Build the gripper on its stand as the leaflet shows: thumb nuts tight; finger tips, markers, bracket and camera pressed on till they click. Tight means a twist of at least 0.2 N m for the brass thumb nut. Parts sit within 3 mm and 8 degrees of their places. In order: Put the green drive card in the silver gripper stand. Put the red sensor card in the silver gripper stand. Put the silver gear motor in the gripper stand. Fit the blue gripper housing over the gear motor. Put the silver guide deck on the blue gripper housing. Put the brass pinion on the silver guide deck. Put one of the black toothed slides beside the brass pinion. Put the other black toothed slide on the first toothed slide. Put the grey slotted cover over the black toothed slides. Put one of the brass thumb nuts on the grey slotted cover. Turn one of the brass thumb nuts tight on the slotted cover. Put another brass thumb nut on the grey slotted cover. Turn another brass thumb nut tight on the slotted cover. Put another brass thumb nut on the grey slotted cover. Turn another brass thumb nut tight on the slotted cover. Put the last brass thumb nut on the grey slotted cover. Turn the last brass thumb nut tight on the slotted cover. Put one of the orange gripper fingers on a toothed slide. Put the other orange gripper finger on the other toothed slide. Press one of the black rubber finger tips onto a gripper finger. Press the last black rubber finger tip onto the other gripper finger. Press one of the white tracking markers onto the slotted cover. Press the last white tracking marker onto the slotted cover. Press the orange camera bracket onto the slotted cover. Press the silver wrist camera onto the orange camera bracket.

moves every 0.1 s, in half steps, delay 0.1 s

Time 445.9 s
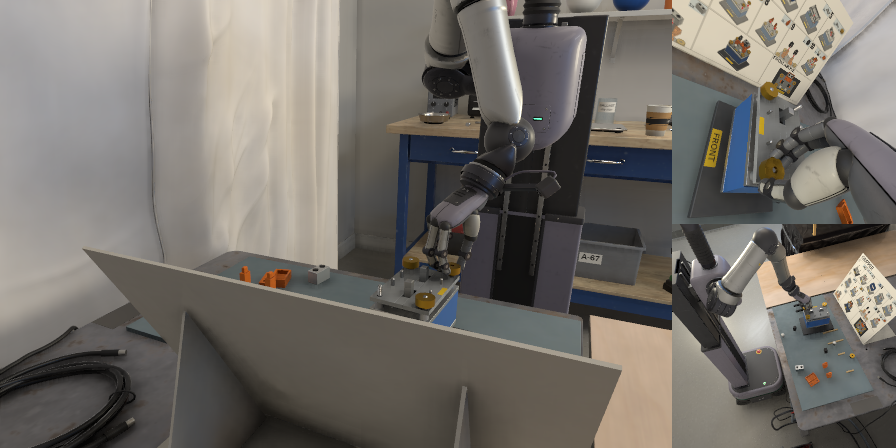C518 R543569413499600499406499467018t512523605i520553605m506553605r492536547e548460451

R504498499500632500500
R502498498500632500500
R502498498500634498500
R502498498500634498500t507519494m500495498
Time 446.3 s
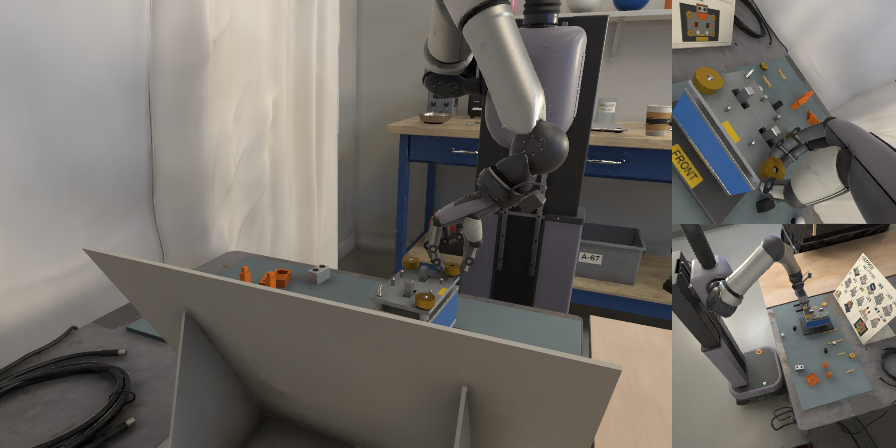C518 R543570412499600500410499544018t512524605i520554605m506554605r492536547e546469446

R500498498500632500500e446556493
R500498498500632500500e433558500
R500498498500632500500e411560514
R498498500500632500500e394562531
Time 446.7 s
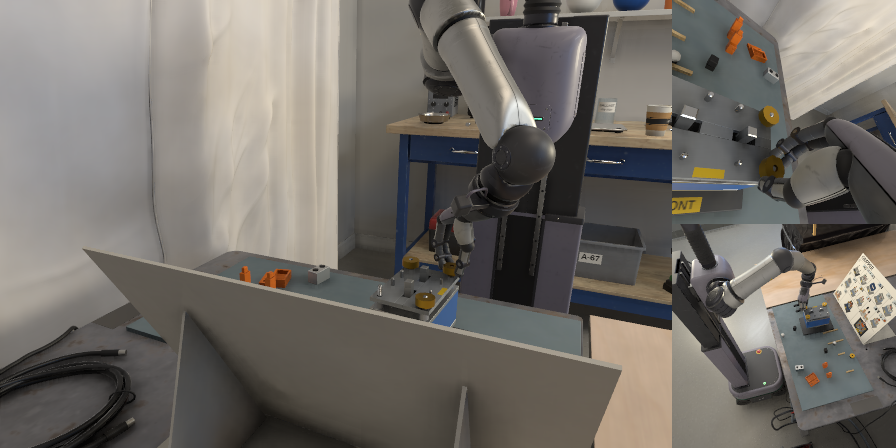C518 R543570412500600500469500595018t514524605i520555605m506554605r492536547e537479444

R496498501500632500500e387560544
R496498501500634500500e390550557
R497498504500634500500t503518494i497487496e396536571
R497498504500634500500e404522580
